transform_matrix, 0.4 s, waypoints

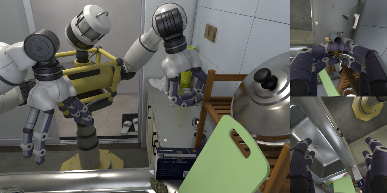R 614 -308 192, 0 0 -100, -45 90 0, 202, tips 29 -117 235, 29 116 235, -29 116 235, -29 -116 235. L 808 187 270, 23 28 -93, 38 85 35, 0, tips 29 12 210, 29 -11 210, -29 -14 211, -29 13 211. Camera 1271 -437 678, -69 55 -46, 61 79 3
right matrix: -0.895 -0.446 -0.001 0.614 -0.446 0.895 0.000 -0.308 0.001 0.001 -1.000 0.192; gripper: 0.202; thumb: 0.029 -0.117 0.235; index: 0.029 0.116 0.235; middle: -0.029 0.116 0.235; ring: -0.029 -0.116 0.235
left matrix: -0.896 0.380 0.232 0.808 0.435 0.855 0.283 0.187 -0.091 0.354 -0.931 0.270; gripper: 0.000; thumb: 0.029 0.012 0.210; index: 0.029 -0.011 0.210; middle: -0.029 -0.014 0.211; ring: -0.029 0.013 0.211

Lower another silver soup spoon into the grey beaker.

left matrix: -0.921 0.281 0.269 0.817 0.365 0.862 0.351 0.190 -0.133 0.422 -0.897 0.167; thumb: 0.029 0.011 0.210; index: 0.029 -0.008 0.209; middle: -0.029 -0.010 0.209; ring: -0.029 0.009 0.209
